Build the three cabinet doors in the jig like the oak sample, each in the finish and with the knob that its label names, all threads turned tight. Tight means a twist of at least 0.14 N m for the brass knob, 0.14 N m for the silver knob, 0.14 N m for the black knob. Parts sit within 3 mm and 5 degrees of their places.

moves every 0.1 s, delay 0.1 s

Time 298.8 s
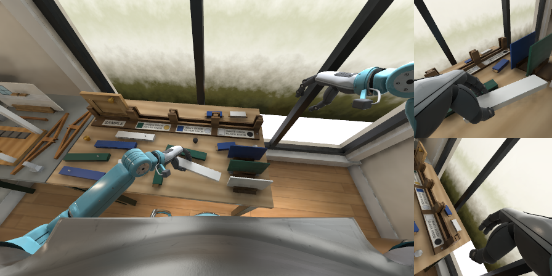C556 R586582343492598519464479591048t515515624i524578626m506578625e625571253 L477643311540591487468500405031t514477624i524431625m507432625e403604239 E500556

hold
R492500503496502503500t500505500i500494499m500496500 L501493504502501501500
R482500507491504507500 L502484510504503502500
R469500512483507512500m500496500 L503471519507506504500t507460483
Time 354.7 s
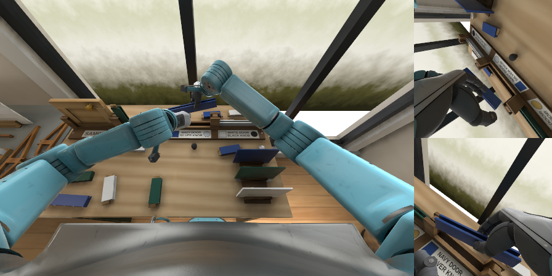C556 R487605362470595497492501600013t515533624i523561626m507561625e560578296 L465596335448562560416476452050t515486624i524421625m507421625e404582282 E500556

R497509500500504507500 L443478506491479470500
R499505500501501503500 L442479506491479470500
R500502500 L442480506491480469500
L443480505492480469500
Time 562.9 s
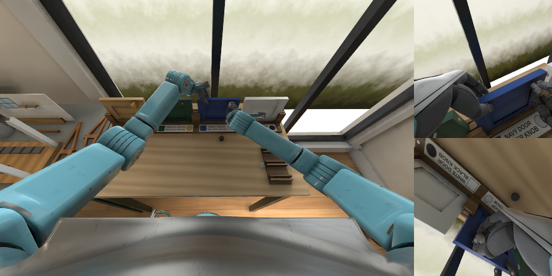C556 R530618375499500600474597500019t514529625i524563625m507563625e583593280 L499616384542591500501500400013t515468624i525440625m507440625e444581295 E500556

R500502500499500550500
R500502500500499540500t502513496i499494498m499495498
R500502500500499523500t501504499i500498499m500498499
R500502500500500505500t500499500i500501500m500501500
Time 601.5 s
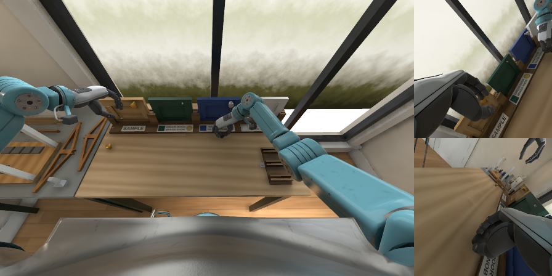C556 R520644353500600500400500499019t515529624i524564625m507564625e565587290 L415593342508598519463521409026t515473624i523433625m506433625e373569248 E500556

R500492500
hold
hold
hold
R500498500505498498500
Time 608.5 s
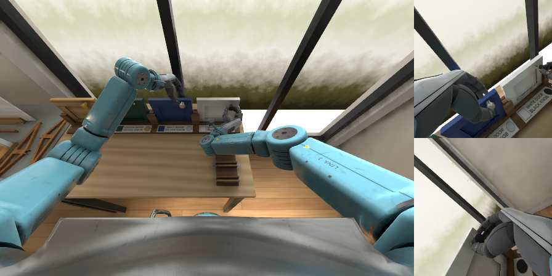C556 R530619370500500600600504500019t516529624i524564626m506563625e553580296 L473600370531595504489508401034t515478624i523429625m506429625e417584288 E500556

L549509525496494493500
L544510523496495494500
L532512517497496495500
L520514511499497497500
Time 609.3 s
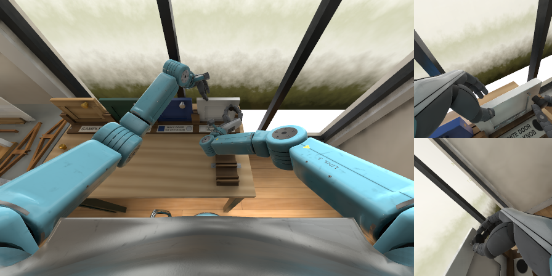C556 R530619370500500600600504500019t515529624i524563625m506563625e553580296 L500608383542591500500500400034t515478624i523429625m506429625e442579297 E500556

hold
hold
L499505500
L499510500499500500500
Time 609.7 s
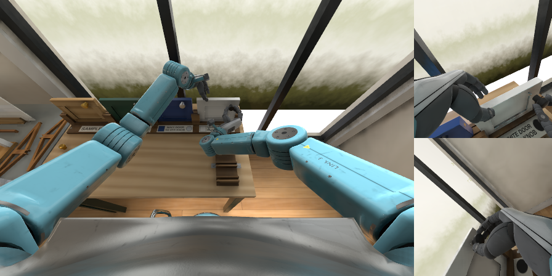C556 R530619370500500600600504500019t515529624i524563626m506563625e553580296 L500609383542591501500501400034t515478624i523429625m506429625e442579297 E500556

L498514500
L499515500t500497500i500503500m500503500
L499514500t500495500i500505500m500505500
L500509500t500495500
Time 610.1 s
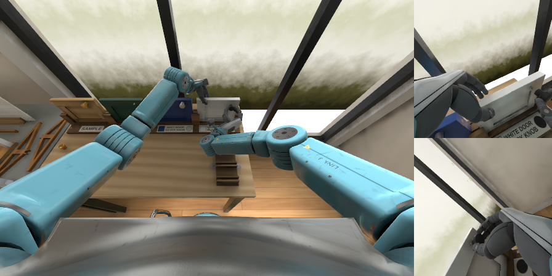C556 R530619370500500600600504500019t515529624i524563626m506563625e553580296 L499615383542591500500499400032t515477624i523430625m506430625e443580296 E500556

L500505500t500495500i500505500m500505500
Lt500496500i500505500m500505500
Lt500496500i500505500m500505500
Lt500496500i500505500m500505500
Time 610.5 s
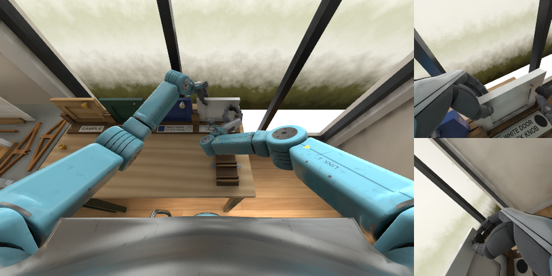C556 R530619370500500600600504500019t515529624i524563626m506563625e553580296 L499616383542591500500500400020t515471624i523436625m506436625e443581295 E500556

Lt500496500i500505500m500505500
Lt500496499i500502499m500502499
Lt501485495i499507497m500506497
Lt503474490i498511495m499510494
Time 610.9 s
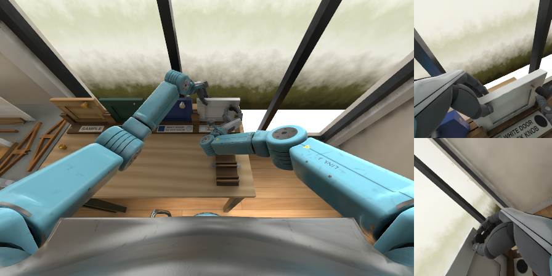C556 R530619370500500600600504500019t515529624i524563626m506563625e553580296 L499616383542591500500500400016t515470625i524439626m506439626e443581295 E500556

L500501500t503472489i498513495m499512494
L500502500t503473489i498514495m499513494
hold
hold
R499500501t502511498i498493498m500494498
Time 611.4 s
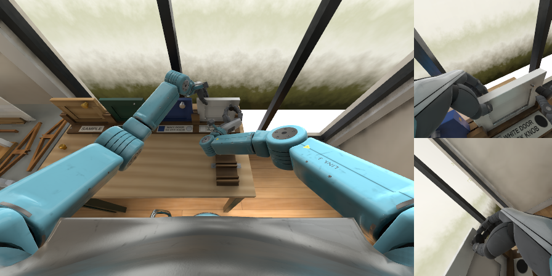C556 R530619370500500600600504500019t515529624i524563626m506563625e553580296 L499617383542591500500500400013t515467624i524439625m506439625e443581295 E500556

R499499502t502512497
R499499503t502513497i499492498
R500499504499499500500
R500500504
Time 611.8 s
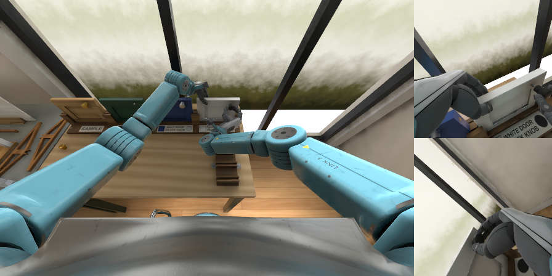C556 R529618371500500600600504500019t515529624i523563626m506563625e552580296 L499617383542591500500500400013t515467624i524439625m506439625e443581295 E500556

R500500505
R499500505
R500500504
R500500503e499504497
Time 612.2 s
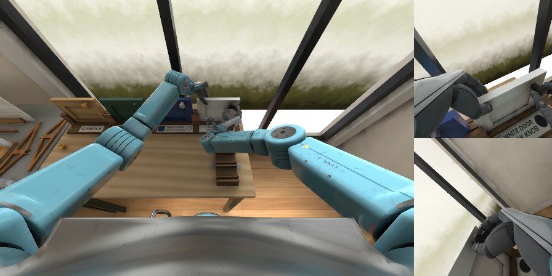C556 R529618373499501600600504501019t515529624i524563626m506563625e552579296 L499617383542591500500500400013t515467624i524439625m506439625e443581295 E500556

R500500502e500506497 L500501500
hold
hold
hold
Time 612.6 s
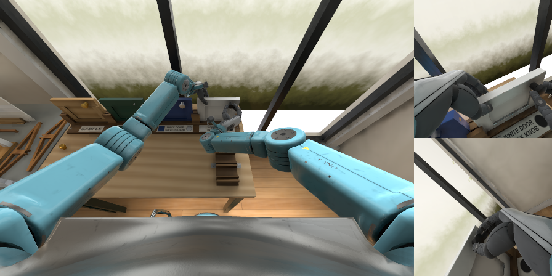C556 R529618374500501600600504500019t515529624i524563626m506563625e552581295 L499617383542591500500500400013t516467624i524439625m506439625e443581295 E500556

R500500501501500515500t502515496i498492497m500493497
R500501501501500532500t502516495
R501502501500500546500 L500501500
R501501501500500554500
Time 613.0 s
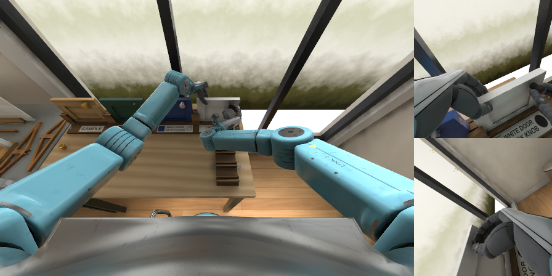C556 R529619374500500600594533500018t515529624i523563625m506563625e556580296 L499617383542591500500500400013t516467624i524439625m506439625e443581295 E500556

R500501501500500558500
R500501501499500559500
R500501501499500559500
R500501501500500559500
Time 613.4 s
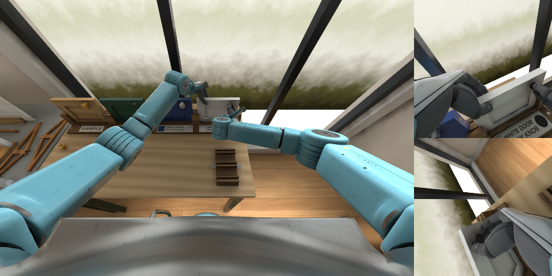C556 R529619374500500600539592500018t515529624i523563625m506562625e573580295 L499617383542591500500500400013t516467624i524439625m506439625e443581295 E500556

R500501501500500559500
R500501501500499560500
R500500501500499560500
R500500501500499558500
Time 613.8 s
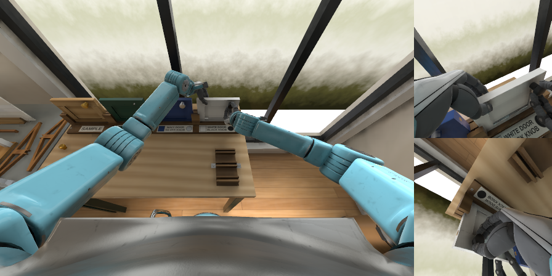C556 R529619374501500600455589500018t515529624i523563625m506562625e590585284 L499617383542591500500500400013t516467624i524439625m506439625e443581295 E500556

R501500501500500551500
R501501500500500541500t502512497i499494498m500495498
R501501500500500523500t501504499i500498499m500498499
R501501500500500504500t500499500i500501500m500501500
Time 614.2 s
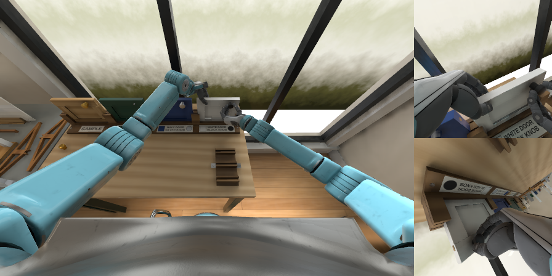C556 R529618374500501600409542500019t515529624i523563625m506563625e595593272 L499617383542591500500500400013t516467624i524439625m506439625e443581295 E500556

R501500501500500484500t500498500i500501500m500501500
R500500501500500469500t500498500i500502500m500502500
R500501501500500455500t500498500i500502500m500502500e498479527
R500501500500500446500t500497500i500503500m500503500
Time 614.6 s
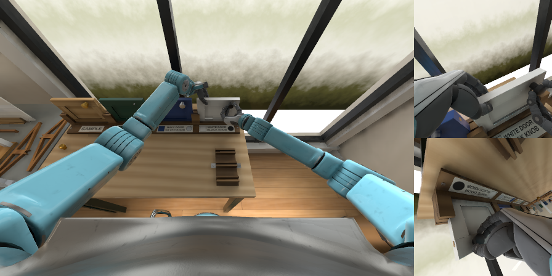C556 R529618374501500600425566500023t515527624i524566625m506565625e595590275 L499617383542591500500500400013t516467624i524439625m506439625e443581295 E500556

R500500500500500443500t500498500
R500500500500500442500m500502500
R499501500500500442500
R499501500500500442500m500501500 Li497515494
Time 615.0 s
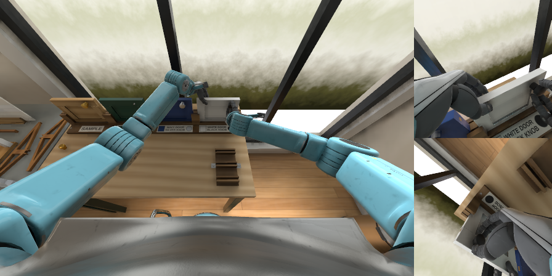C556 R529618374500499600498600501028t515525624i524568625m506568625e588582288 L499617383542591500500500400013t516467624i524439625m506439625e443581295 E500556

R499500500500501442500
R499500500500501442500
R499501500500501442500
R499501500500501444500t500503500i500498500m500498500
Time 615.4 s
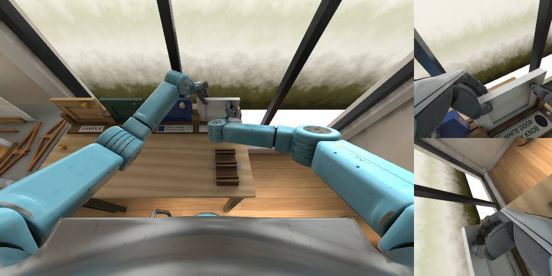C556 R529618374499499600573568501028t515525624i524568625m506568625e569579296 L499617383542591500500500400013t516467624i524439625m506439625e443581295 E500556

R499500500500501451500t500508500i500492500m500492500
R499499500500500461500t500502500i500499500m500499500
R500500500500500476500t500506499i500498499m500498499e485508493
R500501500500500490500t501511497i499497499m500497498
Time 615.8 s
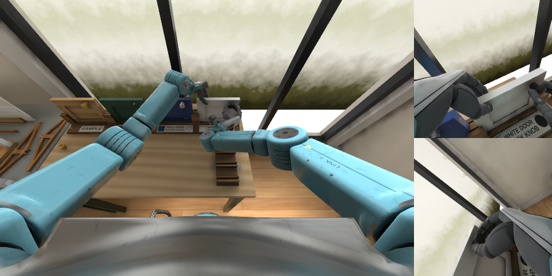C556 R529618374499499600600509501022t515528625i524565625m506566625e553580295 L499617383542591500500500400013t516467624i524439625m506439625e443581295 E500556

Rt501514495i499494498m500494497
R500501500500500501500t501513496e502505496
R501501500500500512500t500512497i499494499m499493498e509505497
R501501499500500525500t500510498i500495499m499494499
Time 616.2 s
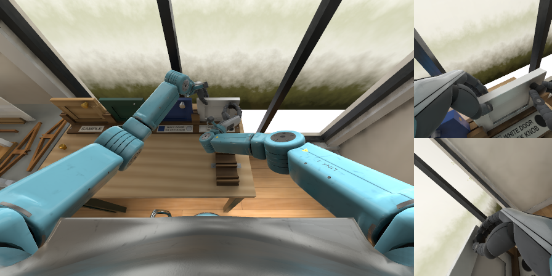C556 R529618374500499600600506500019t516530624i523564625m507565624e552582294 L499617383542591500500500400013t516467624i524440625m506439625e443581295 E500556

R501501500500500537500t500512497
R500501500499500543500t501514496i499494498m500494498
R500501501499500546500
R500501500500500547500t501516495i499494498m500493497
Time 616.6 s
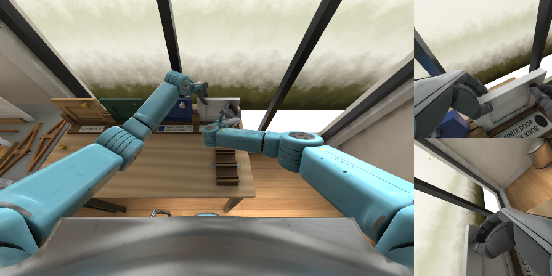C556 R529619374500500600582557500019t516529624i524563625m506564625e561582294 L499617383542591500500500400013t516467624i524440625m506439625e443581295 E500556

R500501500500500547500m500493498
R500500500500500546500
R500500500500499541500
R500500500500499533500
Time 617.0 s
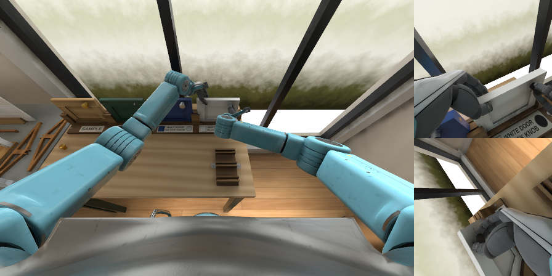C556 R529619374501500600528596500019t515530624i524563625m506564625e576584291 L499617383542591500500500400013t515467624i524440625m506439625e443581295 E500556

R500500501500500519500t500513497
Rt500510498i499496499m500495498
hold
R500500500
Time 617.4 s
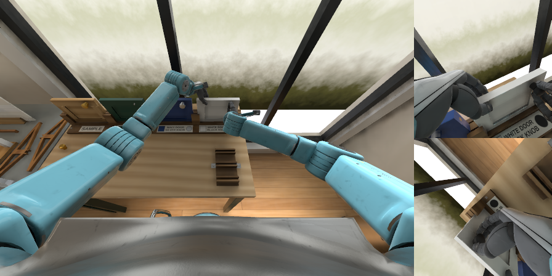C556 R529619374501500600505600500019t515530624i524563625m506564625e582586287 L499617383542591500500500400013t515467624i524439625m506439625e443581295 E500556

hold
R500500500500500507500
R500501500500500520500
R500501500500500533500
R500501500500500543500
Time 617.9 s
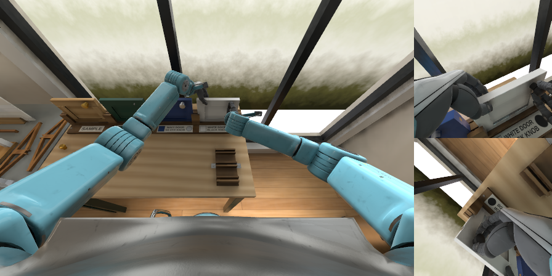C556 R529619374501500600492600500019t515529624i524563625m507564625e585587286 L499617383542591500500500400013t515467624i524439625m506439625e443581295 E500556

R500500500500500548500
R500500500500499550500t502513496i499495499m500494498
R501500500501499547500t502514496i499494499m500493498
R501500500501500540500t502516495i499494498m499492497
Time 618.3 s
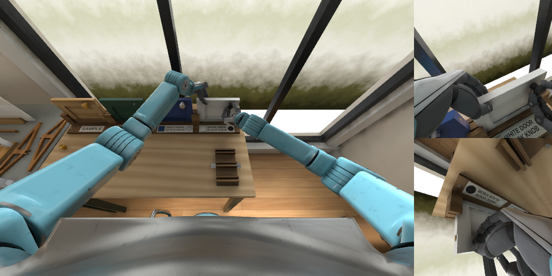C556 R529619374501501600432573500019t514529624i524563625m507564625e593591276 L499617383542591500500500400013t515467624i524439625m506439625e443581295 E500556

R500500500500500527500t501508498i499497499m500496499
Rt500499500i500500499m500499500
R500499501501500494500t500498500i500501500m500501500
R500500501501500476500t500498500i500501500m500501500
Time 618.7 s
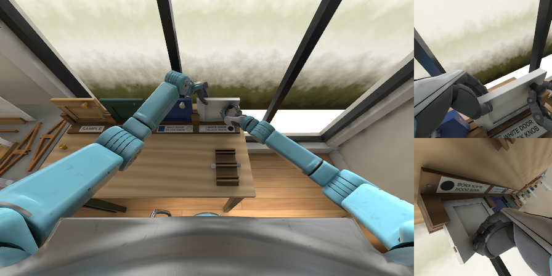C556 R529619374500501600408540500020t515530624i524564625m507565626e593595270 L499617383542591500500500400013t515467624i524439625m506439625e443581295 E500556

R500500501500500461500t500498500i500502500m500502499e499487519
R500500500500500450500t500497500i500503500m500503500
R499500500500500444500m500503500
R499500500500500443500m500501500
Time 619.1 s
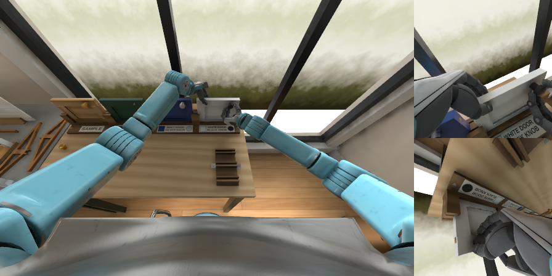C556 R529619374500500600439579500025t515527624i524566625m507567625e592590277 L499617383542591500500500400013t515467624i524439625m506439625e443581295 E500556

R499500500500500442500
R499500500500501442500i500501500
R500500501500501442500
R499500500500501442500
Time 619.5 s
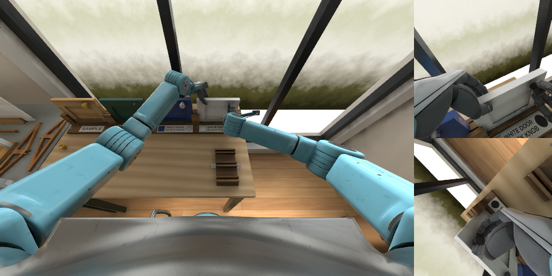C556 R529619374500499600519598501028t515525624i524568625m507569625e580584289 L499617383542591500500500400013t515467624i524439625m506439625e443581295 E500556

R499501500500501442500
R499501500500501442500
R500500500500500447500t501506500i500495500m500495500
R500499500500500455500t501510500i500490500m500490500
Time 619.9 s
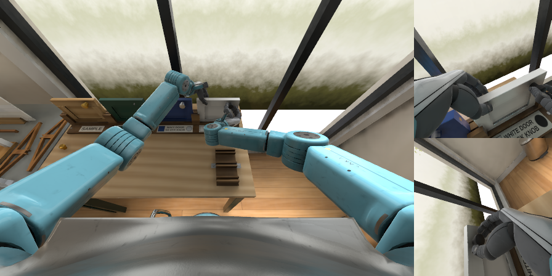C556 R529619374500499600586551501028t514525624i524569625m507568625e562582294 L499617383542591500500500400013t515467624i524439625m506439625e443581295 E500556

R500500500500501468500t501504500i499499500m500499500
R500501500500501484500t501508497i499499499m500499498
R500501500500500495500t500514495i498498498m499497497
Ri499496498m499495497
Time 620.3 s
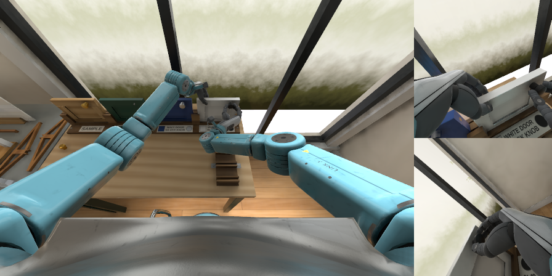C556 R529619374500499600600505500021t516529625i524565625m507565625e552583293 L499617383542591500500500400013t515467624i524439625m506439625e443581295 E500556

R501501500499500508500t500514496i499494499m500493498
R501501500499500523500
R501501500500500539500
R501501500500500551500
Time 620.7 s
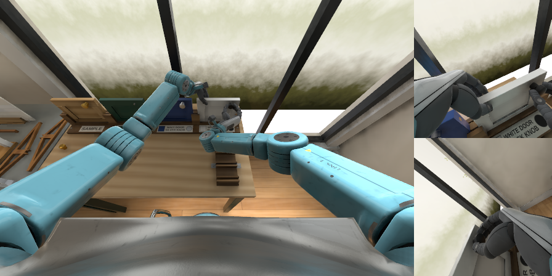C556 R529619374500500600598518500019t516530624i523564625m506565624e555582294 L499617383542591500500500400013t515467624i524440625m506439625e443581295 E500556

R501501501499500557500t500514496
R501501501499500559500
R500501500500500559500
R500501500500500559500
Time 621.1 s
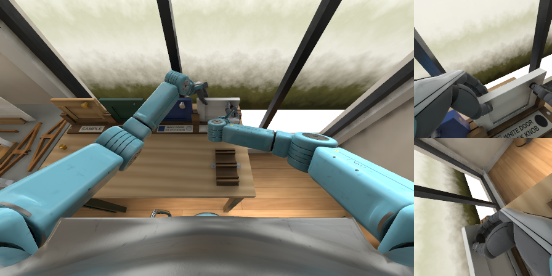C556 R529619374500500600557582500019t515530624i523563625m507564625e571583293 L499617383542591500500500400013t515467624i524440625m506439625e443581295 E500556

R500501500500500559500
R500501500500499559500
R500501500500499559500
R500500500500500559500
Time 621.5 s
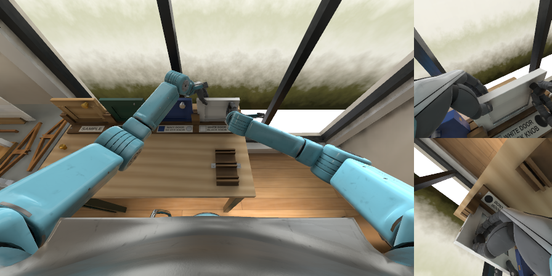C556 R529619374501500600475597500019t515530624i523563625m507564625e587587284 L499617383542591500500500400013t515467624i524440625m506439625e443581295 E500556

R500500500500500554500
R500500500501499546500
R500500500501499532500t501507498i500498499m500497499
Rt500499500i500499500m500499500
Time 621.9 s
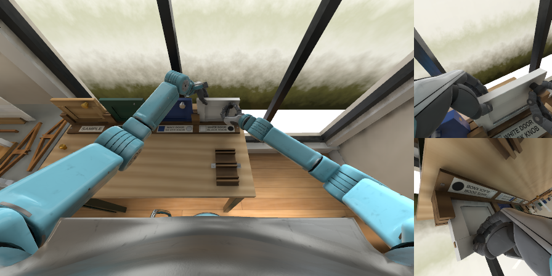C556 R530619374501501600414552500019t514530624i523564625m507565625e594594272 L499617383542591500500500400013t515467624i524439625m506439625e443581295 E500556

R500499500501500494500i500501500m500501500
R499499500501500476500t500498500i500502500m500501500
R499500500500500461500t500498500i500502500m500502500
R499501501500500450500t500498500i500502500m500502500e492484527
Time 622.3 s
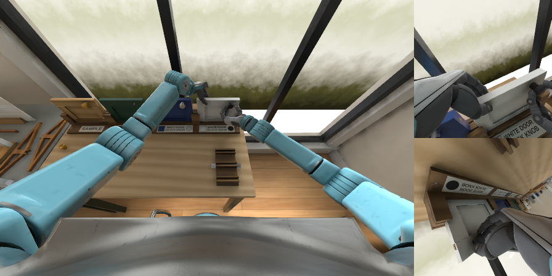C556 R529619374500500600416554500022t515528624i524566625m507566625e594593272 L499617383542591500500500400013t515467624i524439625m506439625e443581295 E500556

R500500501500500445500t500498500m500501500
R499500500500500443500
R500500500500501442500
R500500500500501442500i500501500
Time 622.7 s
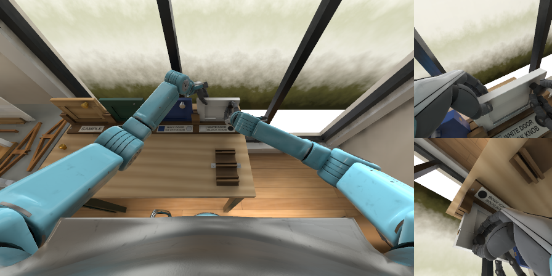C556 R529619374500499600476597501026t514526624i524567625m507568625e588587284 L499617383542591500500500400013t515467624i524440625m506439625e443581295 E500556

R499500500500501442500t501499500m500501500
R499501500500501442500
R499501500500501442500
R499501500499500442500
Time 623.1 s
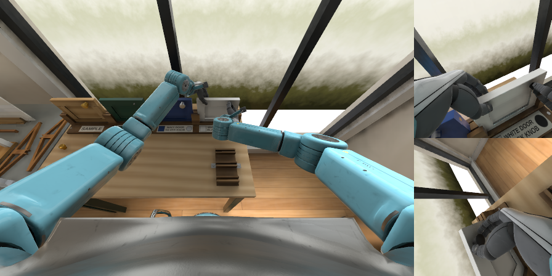C556 R529619374500499600557582501028t515525624i524568625m507569625e571582293 L499617383542591500500500400013t515467624i524440625m506439625e443581295 E500556

R499500500500500446500t500505500i500495500m500494500
R500499500500501454500t500510500i500490500m500490500
R500500500500501468500t500503500i500498500m500498500
R500501500500500484500t500507498i499498499m499499498
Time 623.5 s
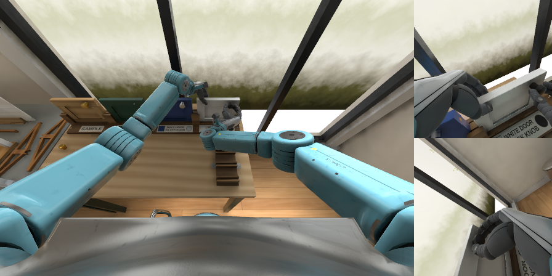C556 R529618374500499600598519501022t516528624i524564626m507565625e555582294 L499617383542591500500500400013t515467624i524439625m506439625e443581295 E500556

R500501500500500495500t501513496i499497498m499497497
R500501500500500499500t500513496i499495498m499495497
R501501500500500506500t500514496i499493498m500493498
R501501500500500518500
